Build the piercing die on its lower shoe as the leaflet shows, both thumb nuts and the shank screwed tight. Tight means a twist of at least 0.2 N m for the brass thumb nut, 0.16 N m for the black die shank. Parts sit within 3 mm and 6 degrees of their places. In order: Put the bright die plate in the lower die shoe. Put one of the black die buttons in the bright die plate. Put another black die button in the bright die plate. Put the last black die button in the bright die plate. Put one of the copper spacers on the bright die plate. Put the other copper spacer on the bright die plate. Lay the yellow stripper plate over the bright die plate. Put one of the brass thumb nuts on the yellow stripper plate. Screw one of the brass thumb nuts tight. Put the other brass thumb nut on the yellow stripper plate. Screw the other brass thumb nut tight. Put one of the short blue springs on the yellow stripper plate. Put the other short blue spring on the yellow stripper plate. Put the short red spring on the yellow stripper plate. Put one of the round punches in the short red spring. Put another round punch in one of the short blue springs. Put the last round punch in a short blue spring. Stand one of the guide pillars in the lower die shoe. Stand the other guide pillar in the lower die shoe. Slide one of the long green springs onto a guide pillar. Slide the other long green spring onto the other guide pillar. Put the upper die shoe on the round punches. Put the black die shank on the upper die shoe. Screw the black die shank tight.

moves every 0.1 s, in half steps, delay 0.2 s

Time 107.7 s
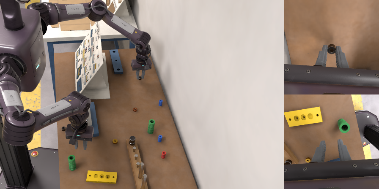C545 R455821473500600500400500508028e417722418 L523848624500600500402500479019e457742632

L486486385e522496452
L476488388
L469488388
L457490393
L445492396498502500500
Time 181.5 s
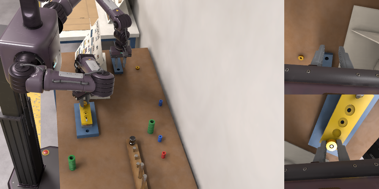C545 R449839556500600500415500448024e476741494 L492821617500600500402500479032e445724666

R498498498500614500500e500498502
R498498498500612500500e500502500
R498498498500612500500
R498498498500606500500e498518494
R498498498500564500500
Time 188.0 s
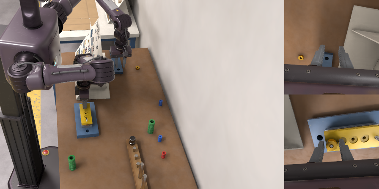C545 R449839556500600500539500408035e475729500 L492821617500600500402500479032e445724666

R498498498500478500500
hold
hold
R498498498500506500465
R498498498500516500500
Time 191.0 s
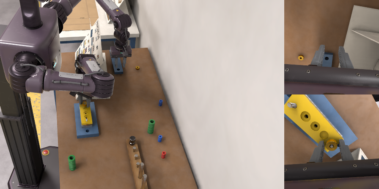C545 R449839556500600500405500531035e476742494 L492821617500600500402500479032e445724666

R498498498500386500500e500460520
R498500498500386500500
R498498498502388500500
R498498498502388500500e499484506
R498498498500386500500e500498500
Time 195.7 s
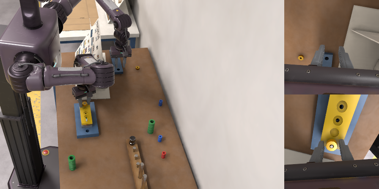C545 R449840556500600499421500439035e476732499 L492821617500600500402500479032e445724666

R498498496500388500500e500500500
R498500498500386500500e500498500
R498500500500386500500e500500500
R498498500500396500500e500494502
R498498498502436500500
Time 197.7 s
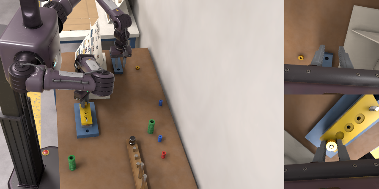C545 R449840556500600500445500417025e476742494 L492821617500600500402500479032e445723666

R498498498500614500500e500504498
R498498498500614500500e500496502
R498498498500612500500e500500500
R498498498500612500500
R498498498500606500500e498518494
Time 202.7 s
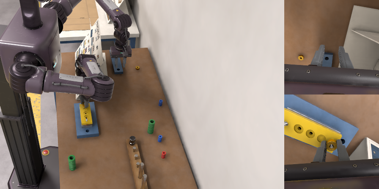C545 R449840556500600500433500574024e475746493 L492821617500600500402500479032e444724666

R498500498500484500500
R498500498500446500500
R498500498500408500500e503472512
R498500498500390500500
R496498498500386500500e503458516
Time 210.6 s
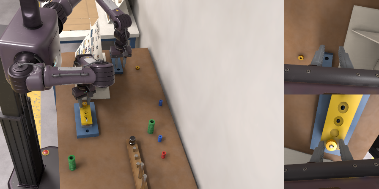C545 R449840556500600500416500445034e476733499 L492821617500600500402500479032e445724666

R498498498500554500500
R498498496500564500500
R498500498502562500500
R498500498500538500500e500506498
hold
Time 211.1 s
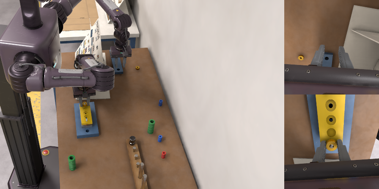C545 R449840556500600500402500479026e476737496 L492821617500600500402500479032e444724666

hold
hold
R498500498500528500500
R498500498500550500500
R498500498500536500500
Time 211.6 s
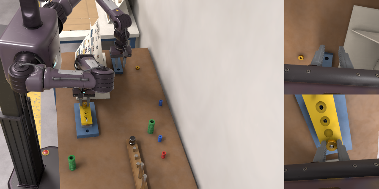C545 R449840556500600500400500496024e476737496 L492821617500600500402500479032e445724666

hold
hold
hold
hold
R498498498500530500500
R498498498500552500500
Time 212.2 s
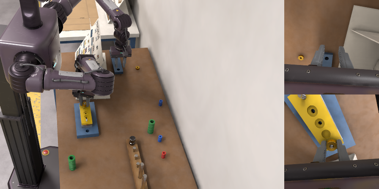C545 R449840556500600500402500519024e476740495 L492821617500600500402500479032e445724666

R498500498500538500500
hold
hold
hold
hold
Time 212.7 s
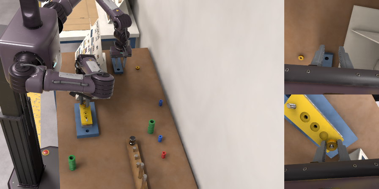C545 R449840556500600500409500542025e476743494 L492821617500600500402500479032e445724666

R498500498500528498500
R498500498500552498500
R498500498500536500500
R498500498500512500500
hold
hold
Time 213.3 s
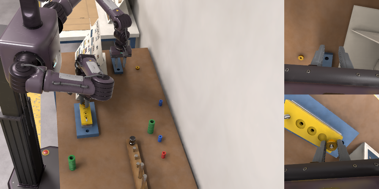C545 R449840556500600500422500563025e475745493 L492821617500600500402500479032e445724666

hold
hold
R498500498500500500510
R498500498500500500509
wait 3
R498498498
R498498498500498500500
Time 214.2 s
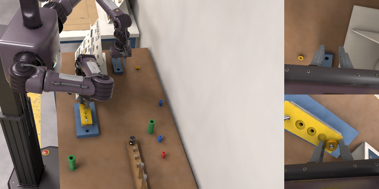C545 R449840556500600499423500564034e475745493 L492821617500600500402500479032e445724666

R498498498500494500500e502490502
R498498498500468500500e502484506
R498498498500424500500
R498500498502396500500e503466510
R498500498502388500500
R498498498500388500500
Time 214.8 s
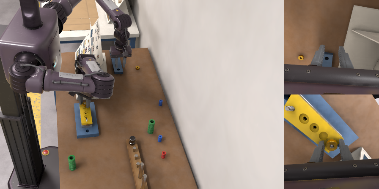C545 R449840556500600499408500538034e476742494 L492821617500600500402500479032e444724666

R498498498500388500500
R498498498500412500500e500470518
R498500498500458500500
hold
hold
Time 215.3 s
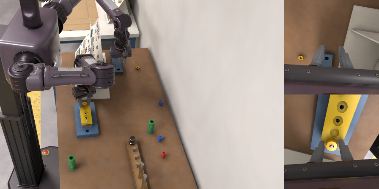C545 R449840556500600500418500442034e476733499 L492821617500600500402500479032e445724666

hold
R498498498500504500466
R498498498500512500500
R498498498500534498500
R498500498500556498500
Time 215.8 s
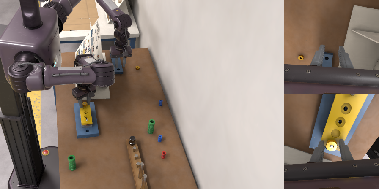C545 R449840556500600500419500441034e476733499 L492821617500600500402500479032e445724666

R498500498500564500500
R498500498500560500500e501518490
R498500498500538500500
hold
hold
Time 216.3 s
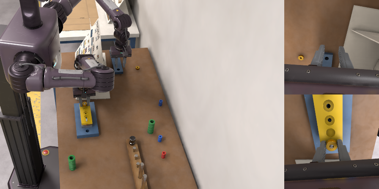C545 R449840556500600500401500483026e476737496 L492821617500600500402500479032e445724666

hold
hold
R498498498500526500500
R498498498500550500500
R498500498500536500500
hold
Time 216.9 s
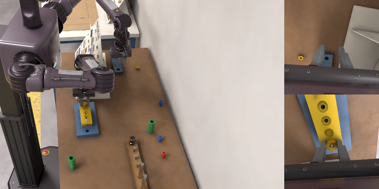C545 R449840556500600500400500497025e476738496 L492821617500600500402500479032e444724666

hold
R498500498500528500500e500504498
R498500498500550500500
R498500496500536500500
R498500498500514500500
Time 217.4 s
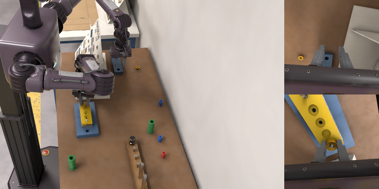C545 R449840556500600500402500521024e476740495 L492821617500600500402500479032e445724666

hold
hold
R498500498500528498500
R498500498500550498500
R498498498502536500500
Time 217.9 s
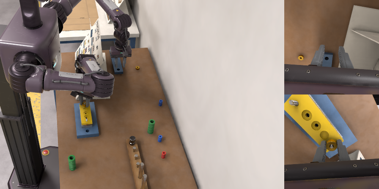C545 R449840556500600499407500536025e476742494 L492821617500600500402500479032e445724666

R498498498502514500500
hold
hold
R498498498500500500510
R498498498500500500509
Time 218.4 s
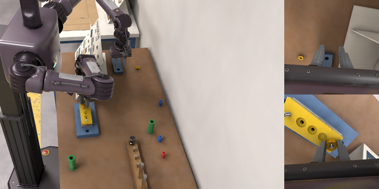C545 R449840556500600500419500558025e475744493 L492821617500600500402500479032e445724666

hold
hold
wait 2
R498496498e501490506
R498476498e504468504
R501456492500498500500e506446498
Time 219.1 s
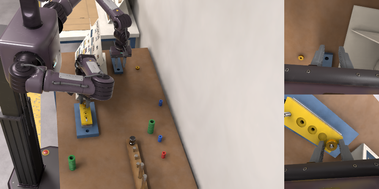C545 R449840556500600500419500558034e476743493 L492821617500600500402500479032e445724666

R523450466500492500500e505444463
R547454436500488500500e501454422
R563466416500484500500e494456402
R571478408500482500500
R570482406500480500500
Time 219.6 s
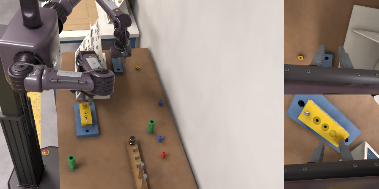C545 R455829549500600500416500554034e476732485 L492821618500600500402500479032e445724666

R570484408500480500500
R570486408498480500500
R570488408498480500500
R572490406500480500500
R572490406500480500500
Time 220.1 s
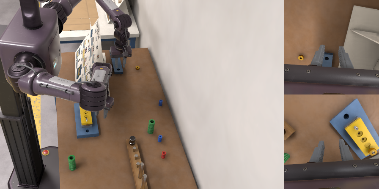C545 R476825524500600500407500537034e470723458 L492821617500600500402500479032e444724666

R570490406500480500500
R571490408500480498500
R569492410500482498500
R563494416498482498500
R549494436498486500500
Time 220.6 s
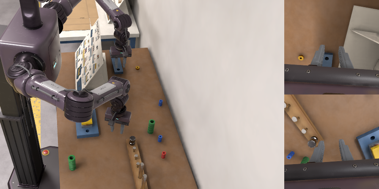C545 R496822498500600500402500519034e460720442 L492821617500600500402500479032e444724666

R532496455500490500500
R516498477
R503498492
hold
hold
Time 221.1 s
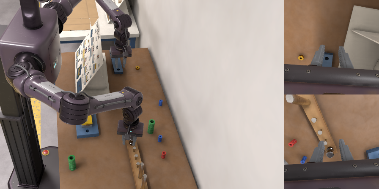C545 R509821483500600500400500507034e457720439 L492821617500600500402500479032e444724666

hold
hold
R496500500
R496500502
hold
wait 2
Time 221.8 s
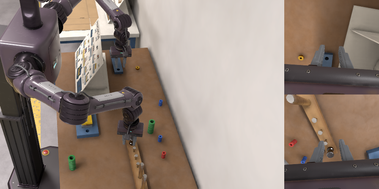C545 R509821483500600500400500507034e457720439 L492821617500600500402500479032e444724666

B502496500
B505485499
B509475498
B510472498
B507480499
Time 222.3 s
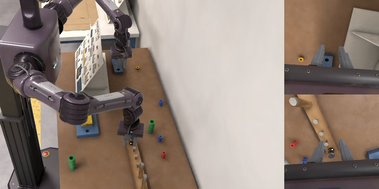C545 R510821478500600499400500507034e459720433 L494822612500600499402500479032e446724660

hold
hold
hold
hold
hold
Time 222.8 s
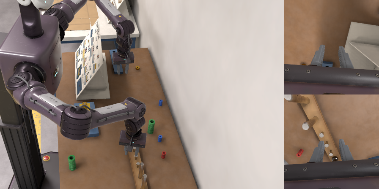C545 R511821471500600500400500508034e460719428 L496821605500600500402500480032e447725655

hold
hold
hold
hold
hold
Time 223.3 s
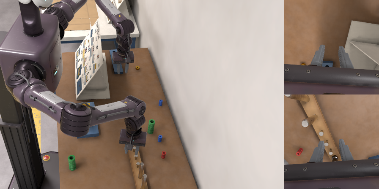C545 R512822471500600500400500508034e460720428 L496821605500600500402500480032e448724655

L506508522500500500510
L517520539
L529532560e493520507
L539540579e496524504
L540544591e498524504
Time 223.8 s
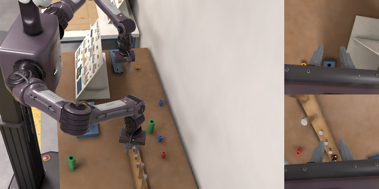C545 R512821472500600500400500508034e460720428 L498825612500600500402500480042e447725655

L541544595500498498500
R496500498 L541546595
L542544593
L542542589
L539540583
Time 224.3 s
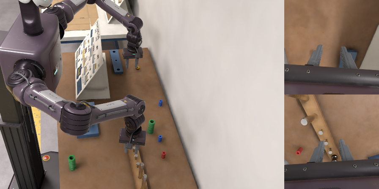C545 R511821472500600500400500508034e460720428 L511839641500600499402500479042e448732655

L530532566
L520520544
L510508521
hold
hold
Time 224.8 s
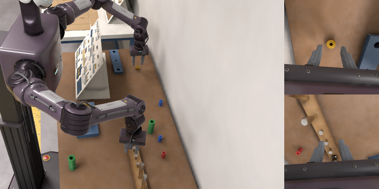C545 R512821472500600500400500508034e460720428 L519847656500600499402500479042e455736651

hold
hold
hold
L498498496
hold
hold
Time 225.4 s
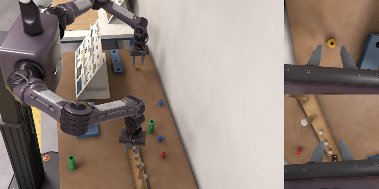C545 R512821471500600500400500508034e460720428 L519847657500600500402500479042e455736651

hold
L498506496
L497516494
L497526494
L497530494502498500500
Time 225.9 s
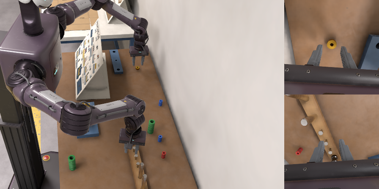C545 R511821471500600500400500508034e460720428 L519848656500600500402500479042e456737650

L498524496
L498514498500500500500
L496506498
hold
hold
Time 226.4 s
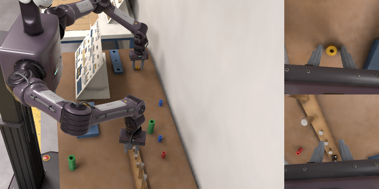C545 R512821471500600500400500508034e460720428 L519855655500600500402500478042e458740648

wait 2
L498498498500500500460
L498498498500500500460
L496498498500500500460
L496496498
hold
L498496498502500500468
L498498498
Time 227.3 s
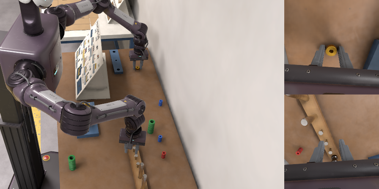C545 R512821471500600500400500508034e460720428 L519855655500600500402500478025e458740648

hold
L498492498
L498480498
L490468481
L475462450
